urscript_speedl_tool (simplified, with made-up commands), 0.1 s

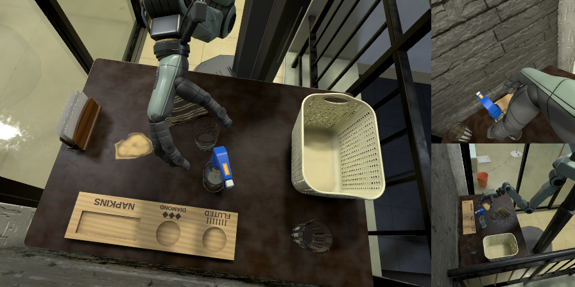R 1 428 170, 65 54 -54, -69 13 -71, 98, tips 19 -3 149, 27 114 150, 5 114 150, -17 115 146. Base. Camera 1401, 6 93 36, 100 -6 0

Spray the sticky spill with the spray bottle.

speedl(in_tool([-0.008, 0.046, -0.008, 0.56, 0.09, -0.33]), a=5)
rq_move(39)
set_thumb([0.000, 0.000, 0.000])
set_index([0.000, 0.000, 0.000])
set_middle([0.000, 0.000, 0.000])
set_ring([0.000, 0.000, 0.000])
set_base([0.000, 0.000, 0.00])
